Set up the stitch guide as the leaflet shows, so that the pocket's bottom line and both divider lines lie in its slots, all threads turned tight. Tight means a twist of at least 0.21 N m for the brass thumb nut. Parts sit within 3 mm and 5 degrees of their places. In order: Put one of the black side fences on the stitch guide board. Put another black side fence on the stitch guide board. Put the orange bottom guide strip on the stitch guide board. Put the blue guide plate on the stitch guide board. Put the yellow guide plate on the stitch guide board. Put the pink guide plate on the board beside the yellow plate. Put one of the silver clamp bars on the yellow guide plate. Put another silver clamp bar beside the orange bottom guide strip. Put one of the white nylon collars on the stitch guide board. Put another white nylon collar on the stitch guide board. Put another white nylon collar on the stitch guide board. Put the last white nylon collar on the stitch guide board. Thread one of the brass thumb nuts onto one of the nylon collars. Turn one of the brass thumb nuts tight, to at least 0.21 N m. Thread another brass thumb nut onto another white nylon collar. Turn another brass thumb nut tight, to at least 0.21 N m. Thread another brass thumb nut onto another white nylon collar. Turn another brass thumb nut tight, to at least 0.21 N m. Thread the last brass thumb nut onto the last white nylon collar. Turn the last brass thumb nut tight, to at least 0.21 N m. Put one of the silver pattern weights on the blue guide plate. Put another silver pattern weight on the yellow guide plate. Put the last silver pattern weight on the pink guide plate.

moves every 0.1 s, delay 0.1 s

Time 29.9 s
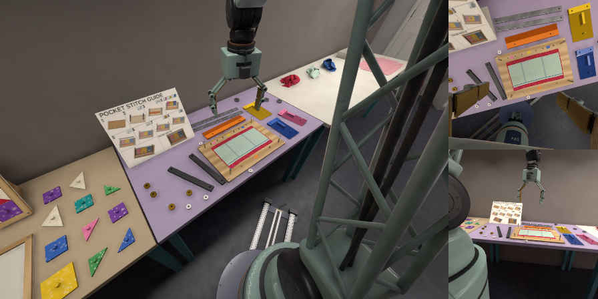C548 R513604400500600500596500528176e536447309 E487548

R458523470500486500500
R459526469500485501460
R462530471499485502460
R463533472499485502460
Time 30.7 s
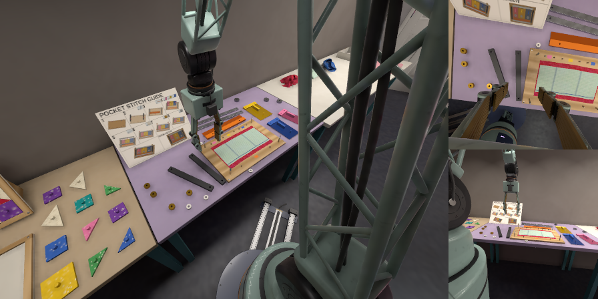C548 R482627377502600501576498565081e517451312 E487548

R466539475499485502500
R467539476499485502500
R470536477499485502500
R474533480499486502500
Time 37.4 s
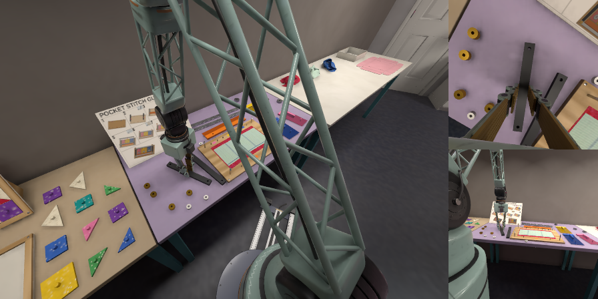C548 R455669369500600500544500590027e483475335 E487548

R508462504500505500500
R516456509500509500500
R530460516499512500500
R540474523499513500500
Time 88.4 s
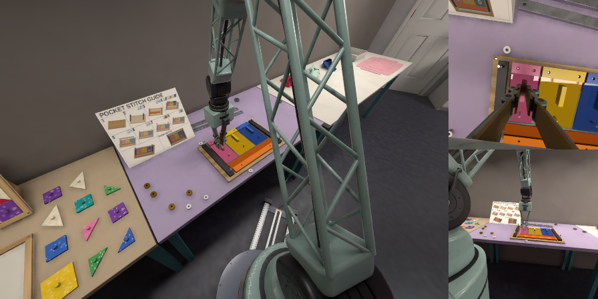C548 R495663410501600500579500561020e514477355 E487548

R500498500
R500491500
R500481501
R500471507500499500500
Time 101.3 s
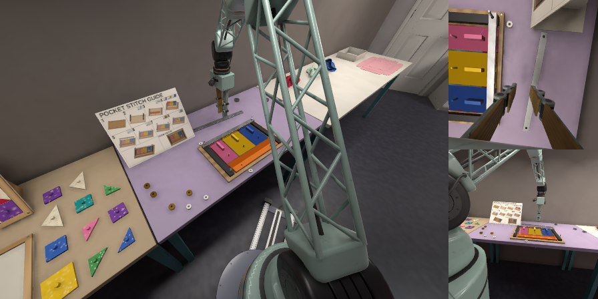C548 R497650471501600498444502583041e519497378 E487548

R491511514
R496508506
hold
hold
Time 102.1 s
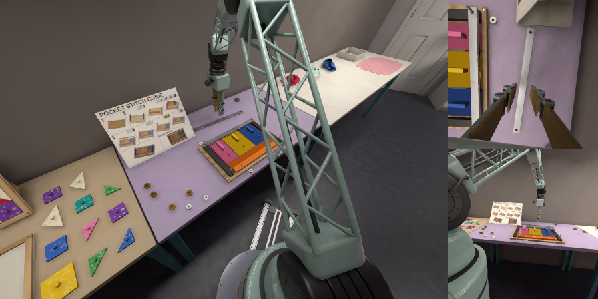C548 R492654478500600500446500584041e516504383 E487548

R500528500
R500525500
R500520500
R500513500
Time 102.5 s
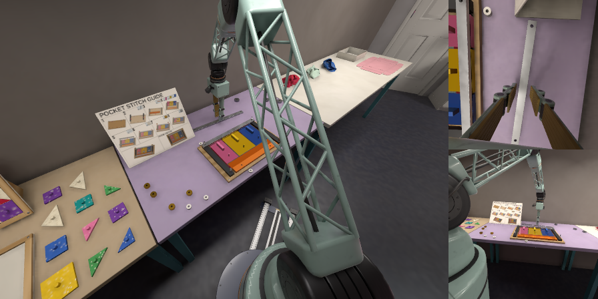C548 R492665478500600499446500584041e515510386 E487548

R500511500
hold
hold
hold
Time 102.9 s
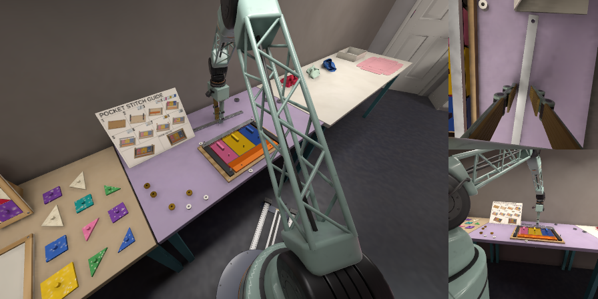C548 R492670478500600500446500584041e515512388 E487548

R500501500500500500460
hold
hold
hold
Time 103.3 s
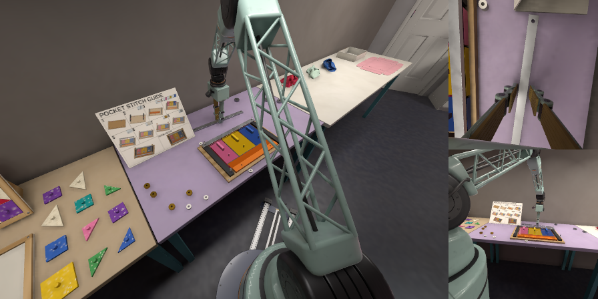C548 R492670478500600500446500584029e515512388 E487548

hold
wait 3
R500490500
R501479498
R506466489
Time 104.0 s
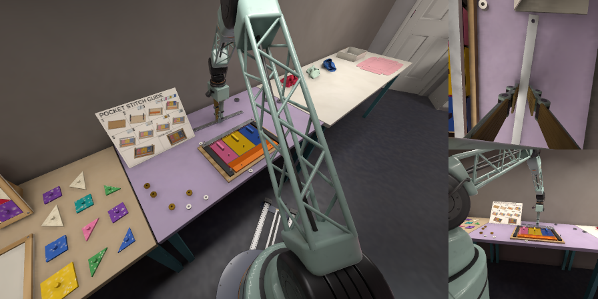C548 R492669477500600500446500584025e515511387 E487548

R513461479
R521464468500499500500
R526474461499498500500
R529484456
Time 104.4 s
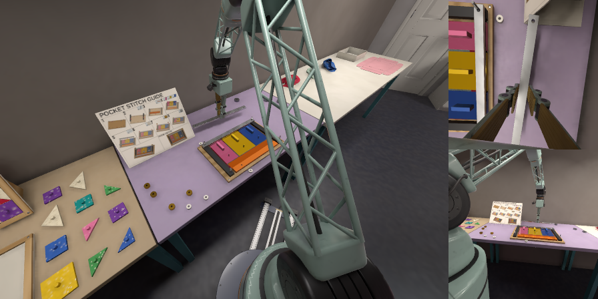C548 R496655470500600502445498584025e519497378 E487548

R530489454497499499500
R530492453497499499500
R530495453497498499500
R531497453
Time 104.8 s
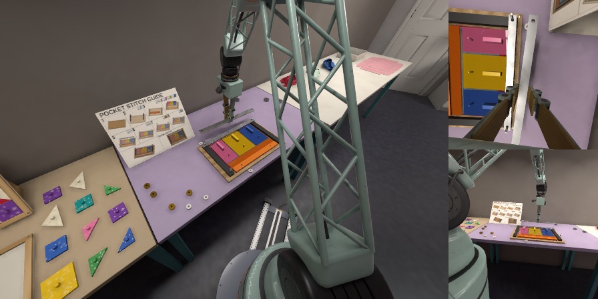C548 R509650451499600502444498583025e527483366 E487548

R530499453498499499500
R531500454498499499500
R530499454498498499500
R530499454
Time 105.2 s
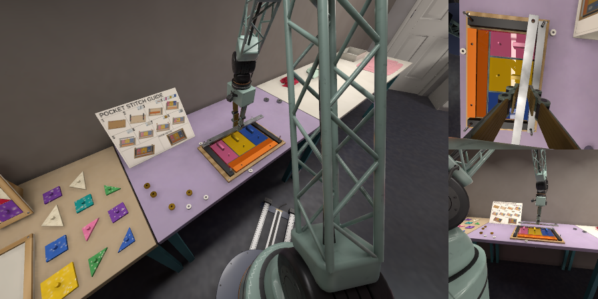C548 R521649432499600502442498581025e534473356 E487548

R530499453498499499500
R530500454498499499500
R530500454497498499500
R527501458
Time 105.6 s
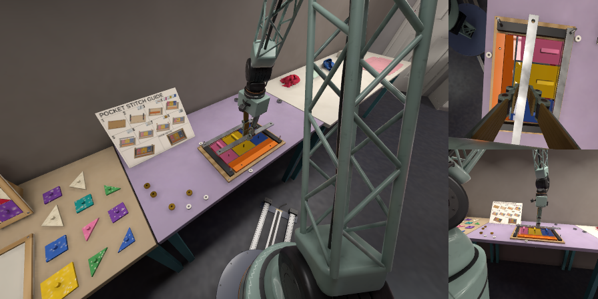C548 R534649412499600502440498580025e541466347 E487548

R524502463498499499500
R517504474498499499500
R511506484498499499500
R504505493
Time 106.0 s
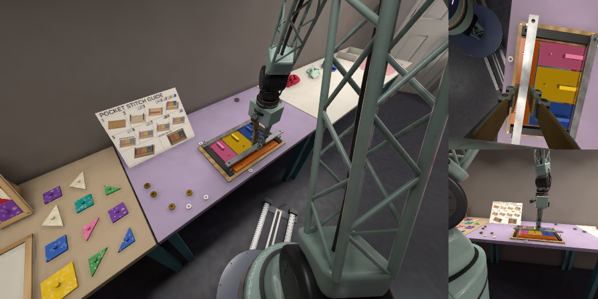C548 R544650397499600502439498579025e546461341 E487548

hold
R500499500
hold
R500500500
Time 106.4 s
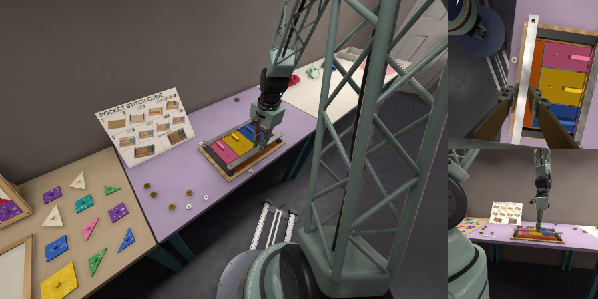C548 R545652395500600500438500579025e547462341 E487548

R500501500
R500503500
R500504500
R500505500
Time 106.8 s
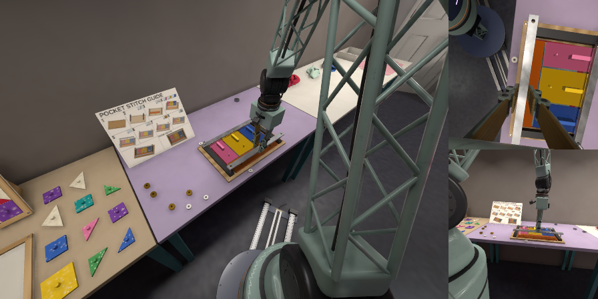C548 R545652395500600500438500579025e547462342 E487548

R500505500
R500504501
R500504501
R500504500
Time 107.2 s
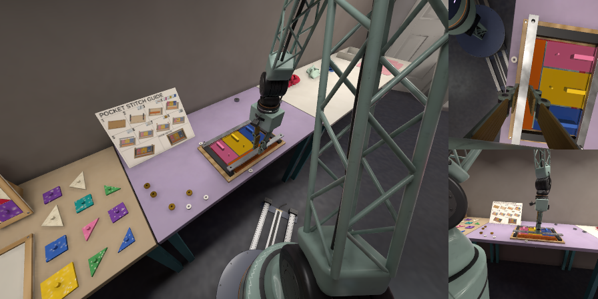C548 R545655395500600500438500579025e547464344 E487548

hold
hold
hold
R500505500
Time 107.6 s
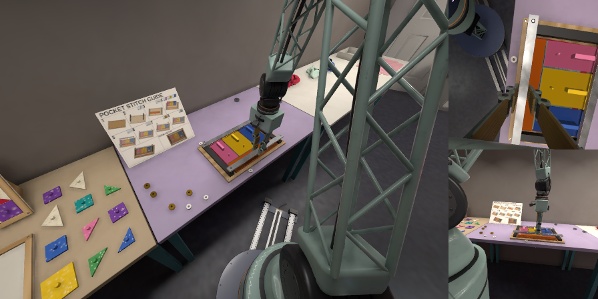C548 R545656395500600500438500579025e547464345 E487548

R500509500
R500509500
R500505500
hold
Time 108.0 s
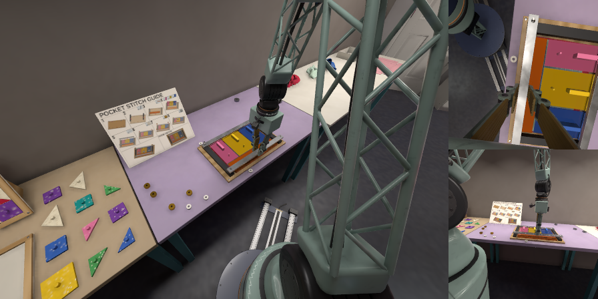C548 R545658395500600500438500579025e547466347 E487548

hold
R501503501
R501502502
R500501502
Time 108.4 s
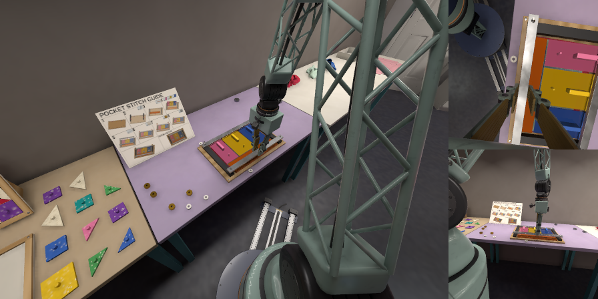C548 R545658395500600500438500579025e547466347 E487548

R499501501
R499501500
R499501499
R500501498
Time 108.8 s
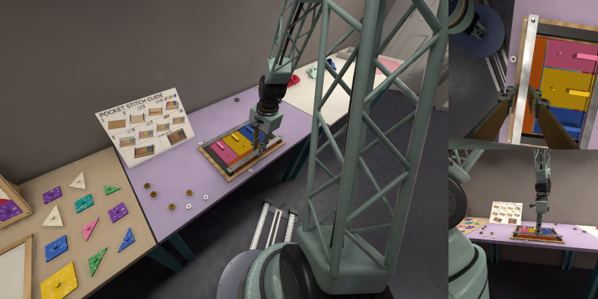C548 R545658395500600500438500579025e547466347 E487548

R501501498
R502501500
R502499501
R501499502
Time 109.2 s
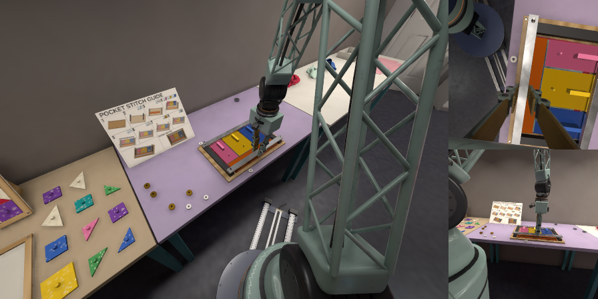C548 R545659395500600500438499579025e547466347 E487548

hold
R500499502
R500499501
R500501500
R500502500
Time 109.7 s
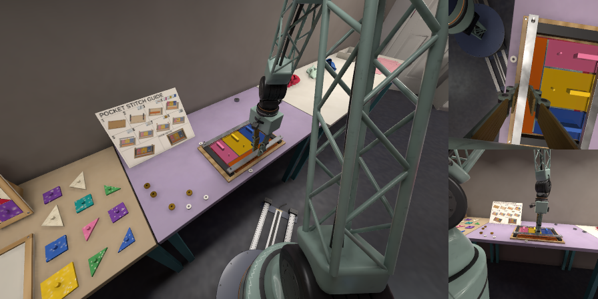C548 R545659395500600500438500579025e547466348 E487548

R500502500
hold
hold
hold
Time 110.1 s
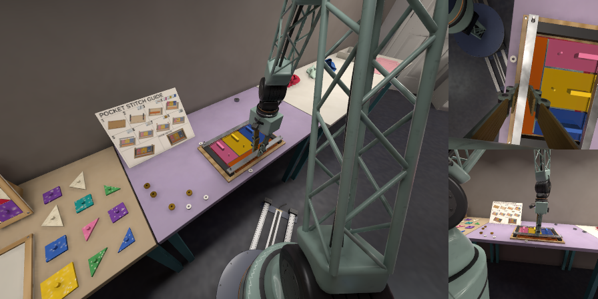C548 R545660395500600500438500579025e547467348 E487548

R500504500
R500508500
R500508500
R500505500
hold
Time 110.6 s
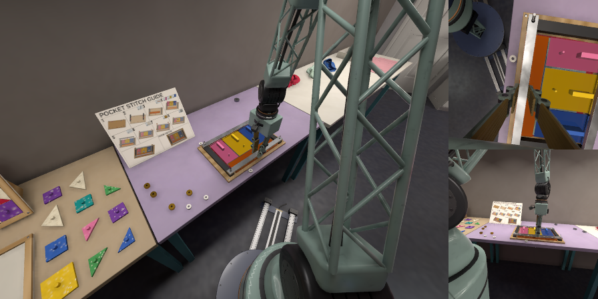C548 R545662395500600500438500579025e546468351 E487548

hold
hold
R500500500500500500512
hold
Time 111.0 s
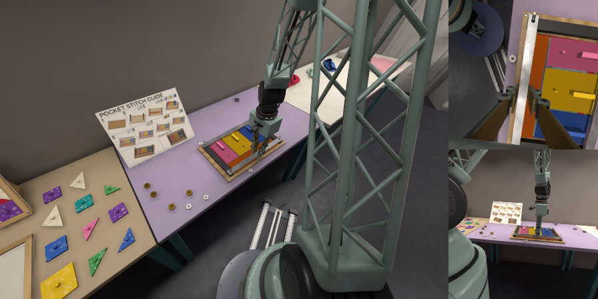C548 R545663395500600500438500579025e547469351 E487548

hold
hold
R500498500
R500484500
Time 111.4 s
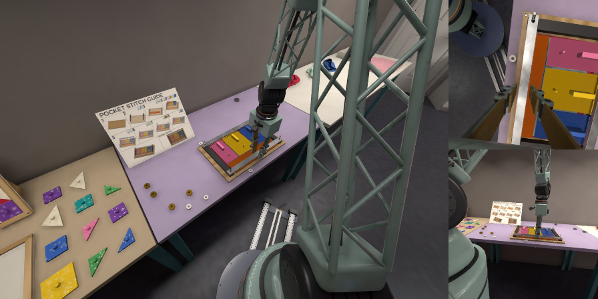C548 R545663395500600500438500579038e547469351 E487548

R500469500
R500460500
R500464501
R500477500
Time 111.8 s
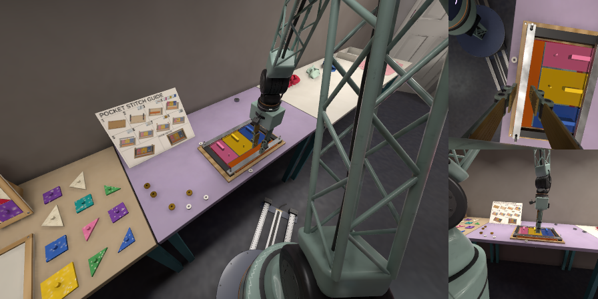C548 R545650395500600501438499579038e547462342 E487548

hold
hold
hold
hold
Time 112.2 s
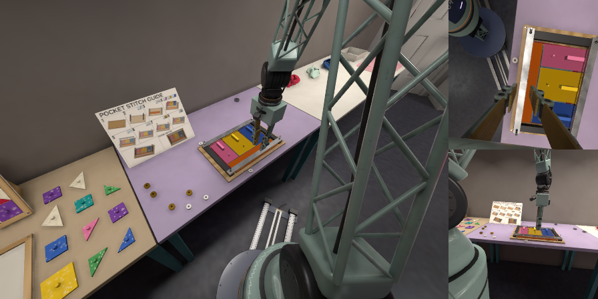C548 R545646395500600500438500579038e547459337 E487548

B493506500
B481516500
B468526500
R500499499 B461532500
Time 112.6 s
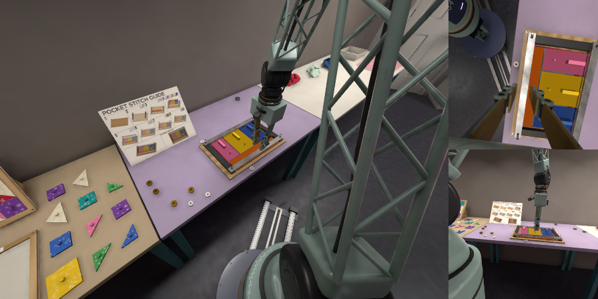C548 R545646395499600499438500579038e548459339 E487548

B460533500
B465529500
B475521500
B488509500
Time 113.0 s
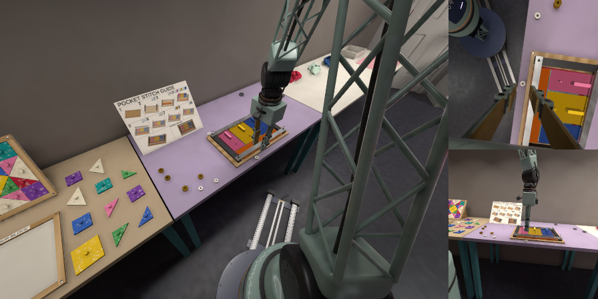C547 R545646395500600500438500579038e548459339 E487548

hold
hold
hold
hold
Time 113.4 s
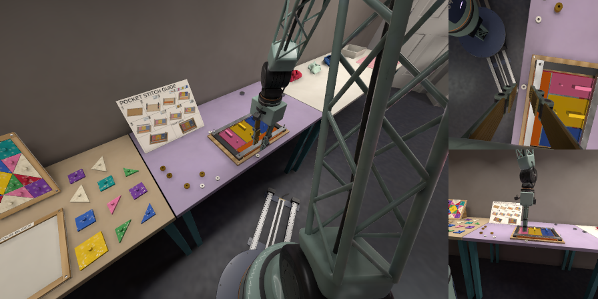C548 R545646395500600500438500579038e547459336 E487548

hold
R492500494
R481501488
R467502480
